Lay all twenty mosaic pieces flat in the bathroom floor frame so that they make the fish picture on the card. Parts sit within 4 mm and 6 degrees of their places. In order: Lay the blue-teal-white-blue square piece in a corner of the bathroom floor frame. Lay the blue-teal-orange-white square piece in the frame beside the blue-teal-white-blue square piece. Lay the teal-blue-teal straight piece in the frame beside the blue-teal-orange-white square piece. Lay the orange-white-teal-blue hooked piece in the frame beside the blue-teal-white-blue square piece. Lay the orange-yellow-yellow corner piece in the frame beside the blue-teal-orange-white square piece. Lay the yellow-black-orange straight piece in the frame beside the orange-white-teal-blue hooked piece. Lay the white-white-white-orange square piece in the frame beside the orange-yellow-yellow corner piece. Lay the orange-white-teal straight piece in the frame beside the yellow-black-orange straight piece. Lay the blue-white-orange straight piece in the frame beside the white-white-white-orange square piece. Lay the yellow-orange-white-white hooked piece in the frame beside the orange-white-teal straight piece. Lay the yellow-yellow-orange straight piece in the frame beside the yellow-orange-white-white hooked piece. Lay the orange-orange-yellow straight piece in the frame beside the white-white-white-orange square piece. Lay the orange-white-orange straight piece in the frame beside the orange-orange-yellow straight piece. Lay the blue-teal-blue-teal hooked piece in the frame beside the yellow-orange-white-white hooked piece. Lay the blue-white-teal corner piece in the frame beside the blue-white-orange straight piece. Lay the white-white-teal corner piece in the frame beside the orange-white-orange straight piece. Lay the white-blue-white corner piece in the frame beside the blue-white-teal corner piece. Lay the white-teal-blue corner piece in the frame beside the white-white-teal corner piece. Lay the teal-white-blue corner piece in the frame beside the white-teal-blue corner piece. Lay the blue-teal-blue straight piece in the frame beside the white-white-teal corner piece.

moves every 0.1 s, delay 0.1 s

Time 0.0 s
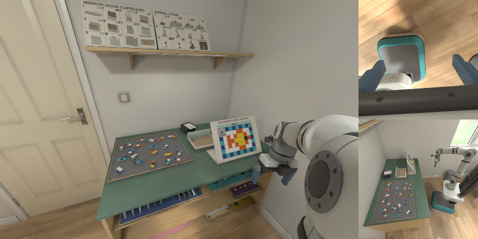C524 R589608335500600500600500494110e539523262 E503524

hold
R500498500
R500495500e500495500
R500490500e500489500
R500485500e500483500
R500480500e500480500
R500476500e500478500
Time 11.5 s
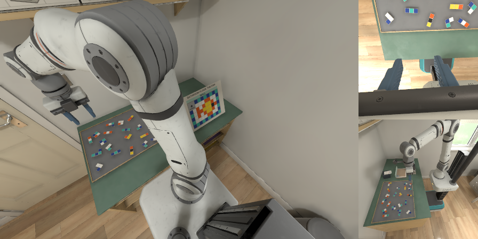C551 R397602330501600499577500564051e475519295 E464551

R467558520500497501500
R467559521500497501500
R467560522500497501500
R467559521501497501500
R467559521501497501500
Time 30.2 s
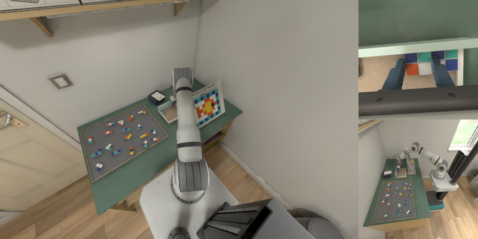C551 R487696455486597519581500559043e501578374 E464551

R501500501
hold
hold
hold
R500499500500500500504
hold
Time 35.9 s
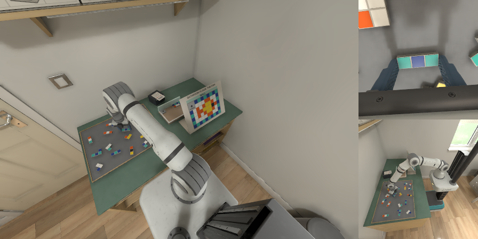C551 R389700387500600500599500514065e438577343 E464551

R524475512500497501500
R540478521500495500500
R552486528500493500500
R558493531500492500500
R560498531500491500500
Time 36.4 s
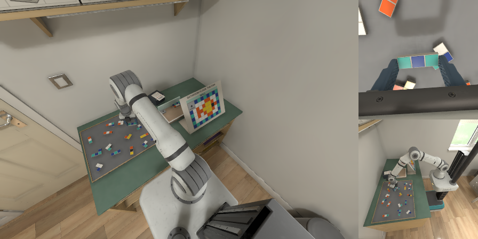C551 R409692397499600500597501524065e451566348 E464551

R559499533500491499500
R558500534500490499500
R557500536500490499500
R556499538500490500500
R554500540500490500500
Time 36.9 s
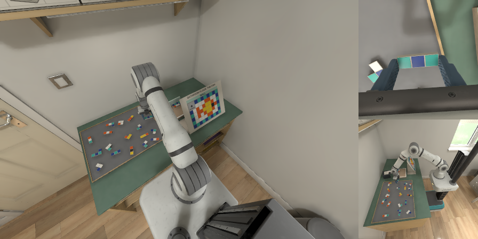C551 R438691415500600500592500540065e467565359 E464551

R552500541500490500500
R551500543501490500500
R551500543501491500500
R549501542500492499500
R543501539500494499500
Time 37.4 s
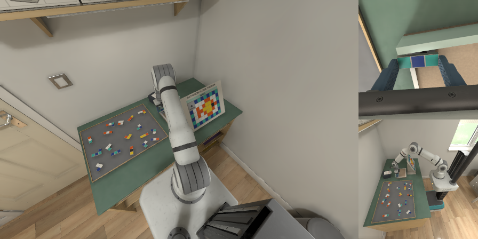C551 R464692437500600499584501555065e483573369 E464551

R535502533501495500500
R524505523501497500500
R514507513
R505505506
hold
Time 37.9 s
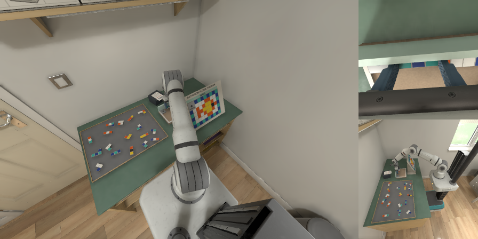C551 R476694447500600500581500559065e490581374 E464551

hold
R500500500500499500500
hold
R500500500500500500500
hold
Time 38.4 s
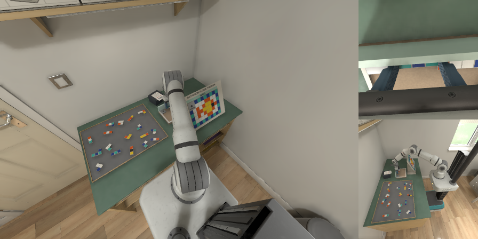C551 R476694447500600500581500559065e490581374 E464551

R499500501
R498502502
R498504502
R499504500
R500504500
R501503500
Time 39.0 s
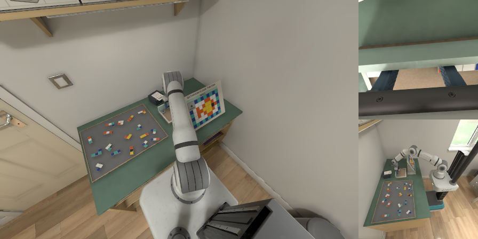C551 R475695448500600500581500559065e490583374 E464551

R501503500
R500502500
R500502500
R500501501
hold
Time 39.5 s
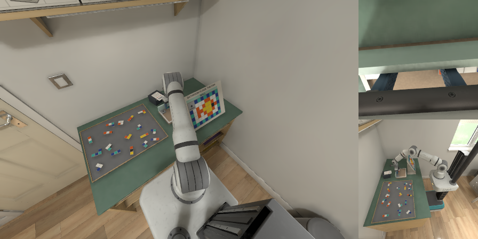C551 R475697448500600500581500559065e490584375 E464551

hold
hold
R500500500500500500510
R500500500500500500504
hold
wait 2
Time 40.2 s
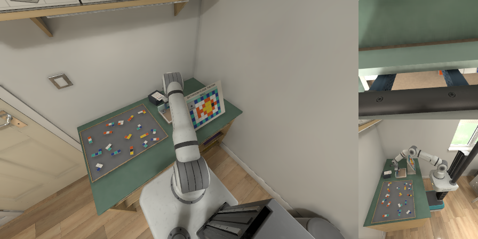C551 R475697448500600500581500559069e490584375 E464551

hold
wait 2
R500488496
R498477491
R487470477501501501500
R473475462502502501504
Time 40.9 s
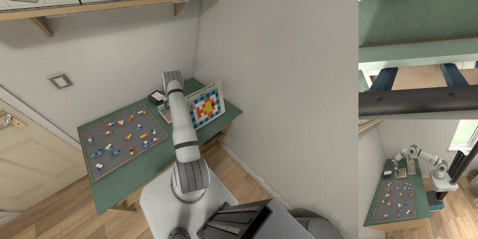C551 R475691446500600500581500559069e489575371 E464551

R459484453502503502500
R451493452502503502500
R445499457502503502500
R440500463502503502500
R436500468503504502500
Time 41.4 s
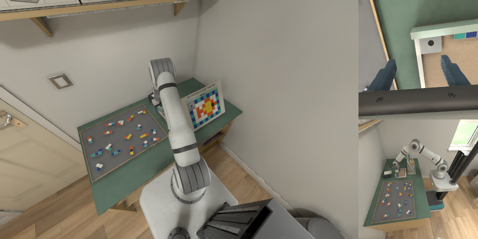C551 R451686424497600505584500555073e475561360 E464551

R434499473503504502500
R433500475503503502500
R433500477503503502500
R433500477503504502500
R433499477504504503500
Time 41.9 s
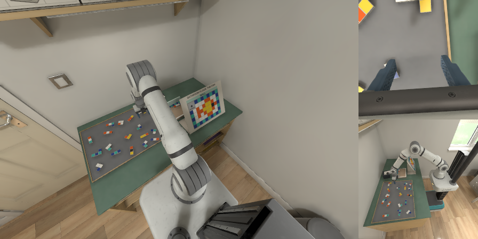C551 R418686411495599511587499549073e456562350 E464551

R432500478504504503500
R432500481503503502500
R431500486503503502500
R430500490503503502500
R429501495503503502500
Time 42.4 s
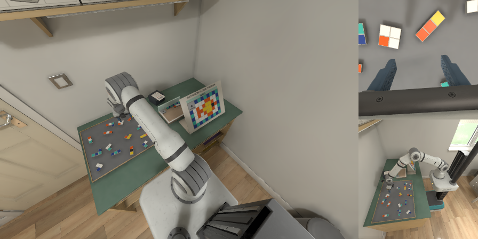C551 R383686401492598517590500543073e439572341 E464551

R431503498503503502500
R440510501503502502500
R452515501
R471520501502501501500
R486519501
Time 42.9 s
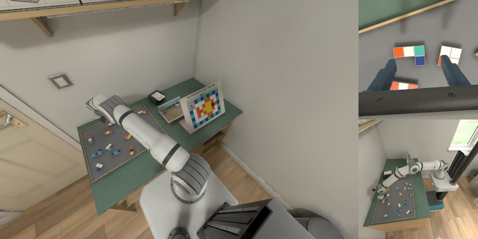C551 R352690401491597521592500540073e427599338 E464551

R497512501
hold
hold
hold
hold
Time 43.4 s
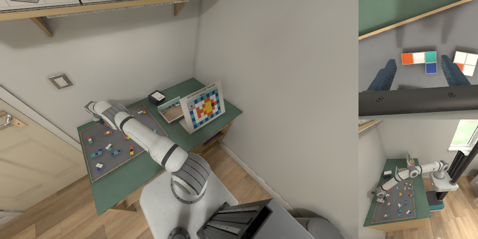C551 R351694401491597522592500539073e426602338 E464551

R500500500
R500503500
R501509500
R501513501500501500500
R501513501
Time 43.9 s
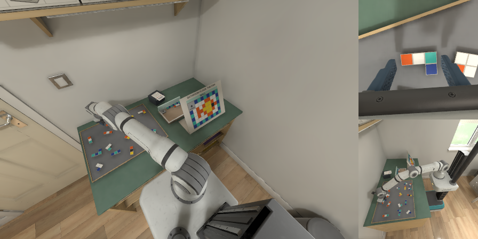C551 R351697401491597522592500539073e426605338 E464551

R500511500
R500508500
R500504500
hold
hold
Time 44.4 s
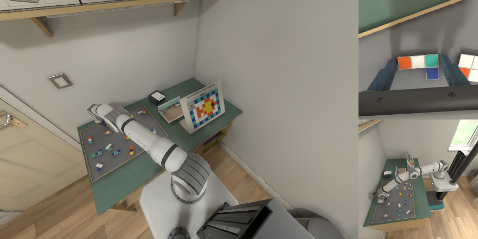C551 R351701401491597522592500539073e426608338 E464551

R500500500500500500489
hold
hold
hold
hold
hold
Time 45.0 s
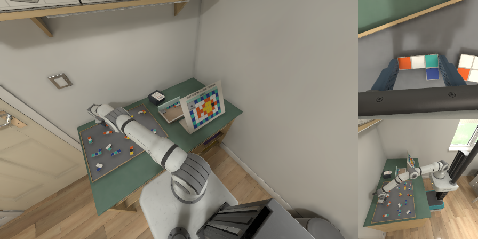C551 R351701401491597522592500539065e426608338 E464551

R503488500
R510478501
R529473505500499501500
R550478509500498500500
R564486512500498500500
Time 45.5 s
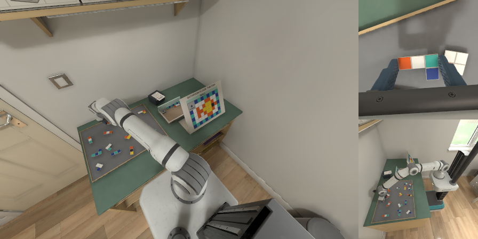C551 R362693403490597523592500540065e431589340 E464551

R569493512499498499500
R571499512499497499500
R571499512500497499500
R571499512500497500500
R570499512500497500500
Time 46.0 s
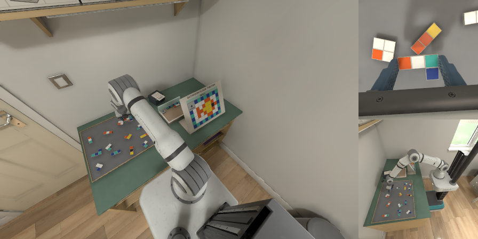C551 R397691409489597522590500544065e448568348 E464551

R570500514499497500500
R569500516499497499500
R568500519500497499500
R567500523500497500500
R566500526500497500500
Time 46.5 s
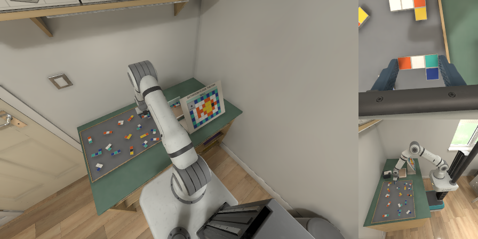C551 R432691418488597521587500549065e467561356 E464551

R565499529500496500500
R564499531500496499500
R563500533500497499500
R563500534500497500500
R562500534501497500500
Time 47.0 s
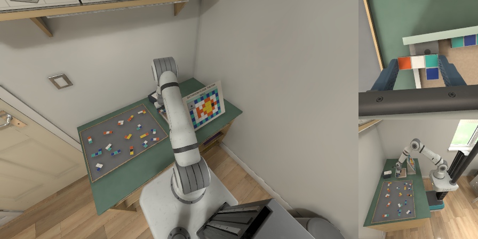C551 R465691434487597520584500555065e487563365 E464551

R563500533500497500500
R561500532500498499500
R555501530500498500500
R546502525
R532506517501499500500
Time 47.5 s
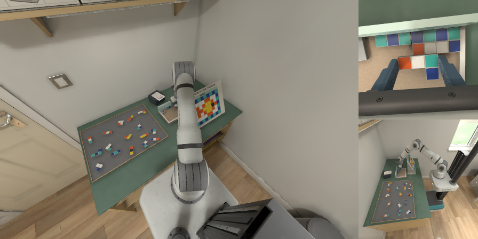C551 R494691449485597519581501558065e505571371 E464551

R519508510
R508506504
hold
hold
hold
R500500500
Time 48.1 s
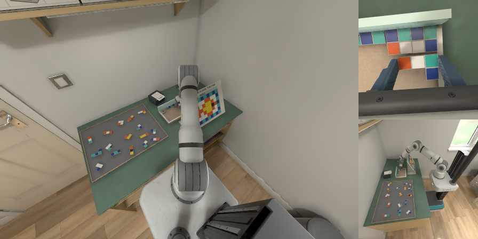C551 R499694452486597520581500559065e508574373 E464551

R500501500
R500502500
R500503500
R500503500
R501503500
R500504500
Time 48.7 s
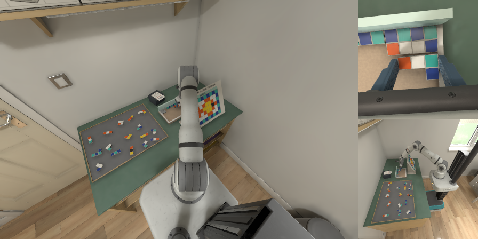C551 R499695452486597520581500559065e508575373 E464551

R500504501
R500504501
R500502501
R500501501
hold
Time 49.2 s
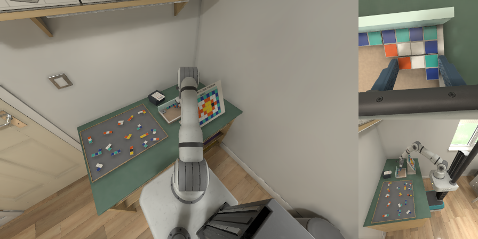C551 R499697453486597520581500559065e508576374 E464551

hold
hold
R500500499500500500510
R500500499500500500504
R500500500
hold
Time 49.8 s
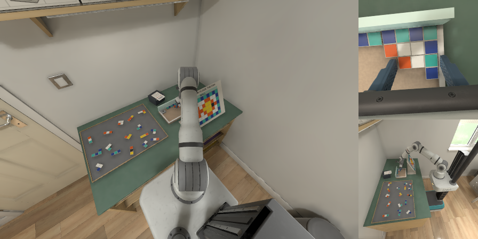C551 R499697453486597520581500559073e508576374 E464551

hold
hold
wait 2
R497488498
R491477495499499499482
R476471483499496499500
